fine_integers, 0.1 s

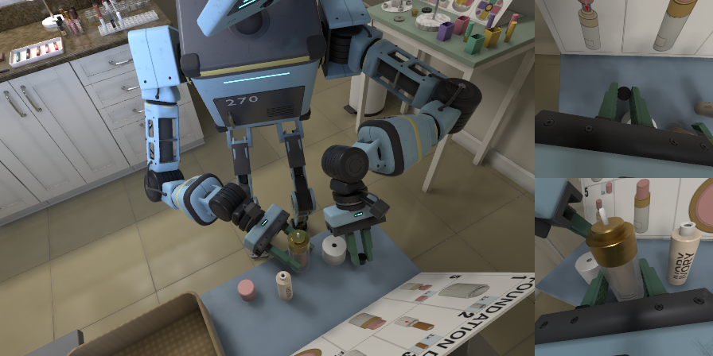R 579 43 45, 63 72 -29, 75 -66 1, 46. L 608 166 58, 53 10 -84, 18 -98 0, 19. Base. Camera 943 1 708, -68 -1 -74, 10 99 -11
57860,4273,4547,-19952,-9102,-14856,4552,60756,16597,5827,-29573,-2641,-8628,1899,0,0,0

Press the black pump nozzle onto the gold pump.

57874,4281,4535,-19965,-9126,-14843,3567,59011,13217,9928,-30323,1004,-8846,0,8,-13,1
